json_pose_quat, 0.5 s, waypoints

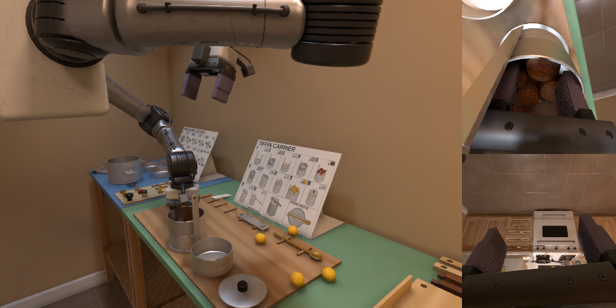R 277 -196 1332, -36 0 -93, 18 -98 -7, 94. L 290 -12 961, -2 -5 -100, -83 55 0, 49. Base. Camera -31 -741 1331, 55 81 -21, 82 -57 -3
{"right": {"position": [0.277, -0.196, 1.332], "rotation": [0.018, -0.979, -0.096, 0.181], "gripper": 0.094}, "left": {"position": [0.290, -0.012, 0.961], "rotation": [0.022, 0.472, -0.881, 0.014], "gripper": 0.049}, "base": [0.000, 0.000, 0.000]}

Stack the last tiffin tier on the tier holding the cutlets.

{"right": {"position": [0.277, -0.196, 1.329], "rotation": [0.017, -0.978, -0.100, 0.182], "gripper": 0.054}, "left": {"position": [0.293, -0.010, 0.990], "gripper": 0.046}}
